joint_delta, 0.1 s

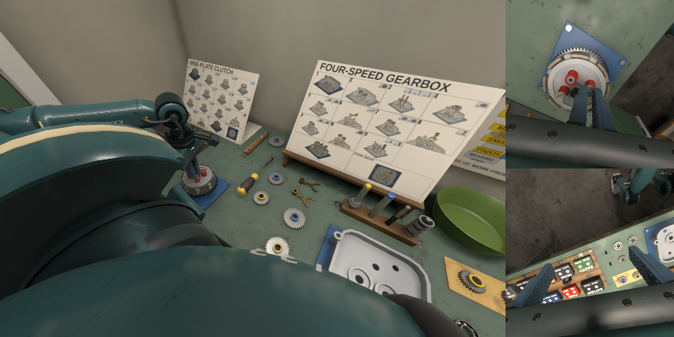R joints 119 -11 64 118 49 100 62, 190 -453 352, 0 0 -100, 0 100 0, 110. L joints 89 117 -96 137 -95 85 -42, 215 432 98, 0 1 -100, -89 -46 0, 9. Torso joints 403. Base. Head 44 46. Camera 87 56 487, 50 48 -72, 69 -72 0

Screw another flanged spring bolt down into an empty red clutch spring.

R500500500499500501501500 L488499510502502494218491 B500500500
